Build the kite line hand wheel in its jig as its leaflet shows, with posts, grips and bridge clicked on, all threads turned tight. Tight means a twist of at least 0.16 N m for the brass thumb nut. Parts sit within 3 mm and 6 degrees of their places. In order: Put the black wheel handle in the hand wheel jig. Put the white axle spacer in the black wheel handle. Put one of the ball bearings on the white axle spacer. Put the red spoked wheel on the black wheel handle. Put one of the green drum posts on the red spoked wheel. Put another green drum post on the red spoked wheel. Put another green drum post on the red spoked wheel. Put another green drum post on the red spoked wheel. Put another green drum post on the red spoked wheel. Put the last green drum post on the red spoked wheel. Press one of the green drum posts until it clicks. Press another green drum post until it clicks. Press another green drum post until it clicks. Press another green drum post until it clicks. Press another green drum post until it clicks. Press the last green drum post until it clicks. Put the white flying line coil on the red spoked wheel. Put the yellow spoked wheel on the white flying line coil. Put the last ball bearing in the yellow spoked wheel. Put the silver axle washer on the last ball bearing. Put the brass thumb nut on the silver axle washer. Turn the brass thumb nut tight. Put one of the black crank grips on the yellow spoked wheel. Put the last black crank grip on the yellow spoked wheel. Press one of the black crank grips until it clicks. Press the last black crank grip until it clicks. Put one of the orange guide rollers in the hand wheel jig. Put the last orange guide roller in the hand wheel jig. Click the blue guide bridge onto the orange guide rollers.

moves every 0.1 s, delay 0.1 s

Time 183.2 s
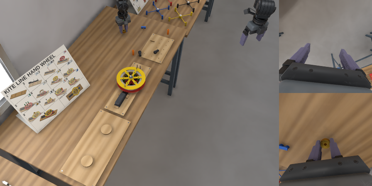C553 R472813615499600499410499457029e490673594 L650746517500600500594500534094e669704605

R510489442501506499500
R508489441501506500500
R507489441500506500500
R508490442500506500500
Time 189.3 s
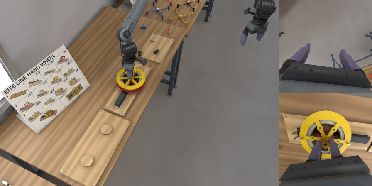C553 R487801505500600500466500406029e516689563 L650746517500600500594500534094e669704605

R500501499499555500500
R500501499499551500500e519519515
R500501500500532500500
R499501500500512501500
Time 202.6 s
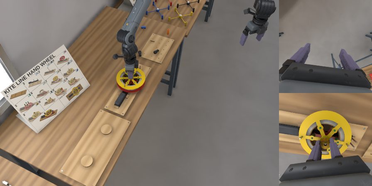C553 R487802504500600501530499595029e517682551 L650746517500600500594500534094e669704605

R500500500500556500500
R500500500500557500500
R499500500500557500500
R499500499500556500500
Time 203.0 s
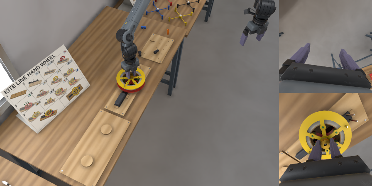C553 R487802504500600500592499539029e516684555 L650746517500600500594500534094e669704605

R499500500500556500500
R499500500500557500500
R500500500500557500500e500505507
R500500500500557500500
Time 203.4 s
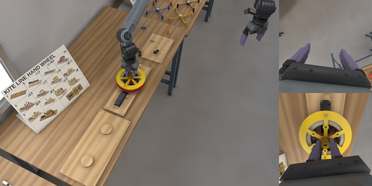C553 R487802504501600500589500455029e515687558 L650746517500600500594500534094e669704605

R500500500500557500500
R499500500500556500500
R499500500500556500500
R500500500500557500500
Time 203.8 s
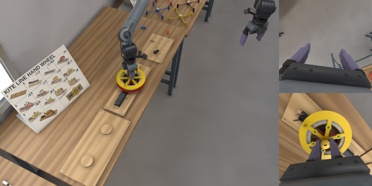C553 R487802504500600500524500403029e517691563 L650746517500600500594500534094e669704605

R500500500499557500500
R500500500500556500500
R499500500500556500500
R500500500500557500500
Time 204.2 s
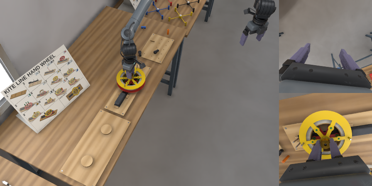C553 R487802505500600500441500419029e523697568 L650746517500600500594500534094e669704605

R500500500500556500500
R500500499500556501500e527511499
R499500499500556501500e531508491
R499500499500556501500e529502481
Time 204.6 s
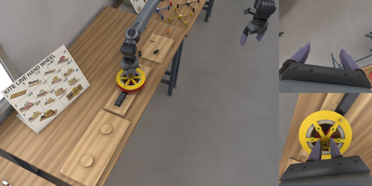C553 R487802505500600500400500493029e534701567 L650746517500600500594500534094e669704605

R500500500500543501500
R500500500500520501500
hold
hold
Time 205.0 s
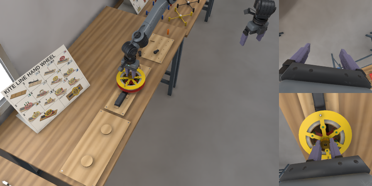C553 R487802505500600500409500542029e539701563 L650746517500600500594500534094e669704605

R499500500500500500510
hold
hold
hold
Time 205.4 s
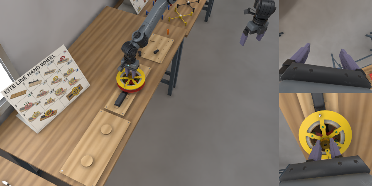C553 R487802505500600500410500543029e539701562 L650746517500600500594500534094e669704605

hold
R500500500
R501500500500496500500
R500500500500476500500
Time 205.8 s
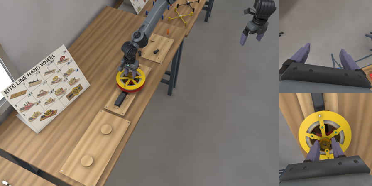C553 R487802505500600500408500540039e539701563 L650746517500600500594500534094e669704605

R499500500500455500500
R499500500500446500500
R499500499500444500500
R499500499500444500500
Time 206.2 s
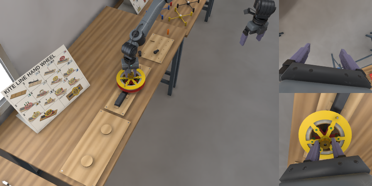C553 R487802505499600500406499466039e534701567 L650746517500600500594500534094e669704605

R500500500499444500500
R500500500499445499500
R500500500500445499500
R499499498500444500500e478487495
